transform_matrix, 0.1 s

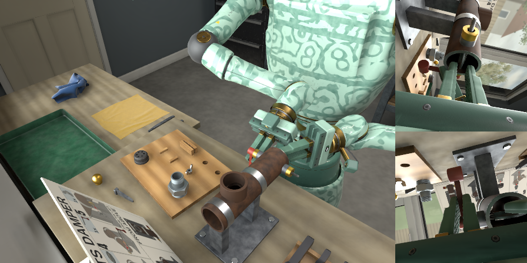R 454 72 104, 87 7 -49, -8 100 0, 7. L 415 131 129, 94 -35 0, 0 -1 100, 14. Base. Camera 885 397 609, -49 -62 -62, -75 66 -5
right matrix: -0.487 -0.079 0.870 0.454 -0.036 0.997 0.070 0.072 -0.873 0.003 -0.488 0.104; gripper: 0.007
left matrix: 0.350 -0.003 0.937 0.415 0.937 -0.013 -0.350 0.131 0.013 1.000 -0.002 0.129; gripper: 0.014
base: 0.000 0.000 0.000

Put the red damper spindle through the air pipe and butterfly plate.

right matrix: -0.490 -0.072 0.869 0.455 -0.033 0.997 0.063 0.072 -0.871 0.002 -0.491 0.104; gripper: 0.000
left matrix: 0.343 -0.004 0.939 0.405 0.939 -0.014 -0.343 0.133 0.014 1.000 -0.001 0.129
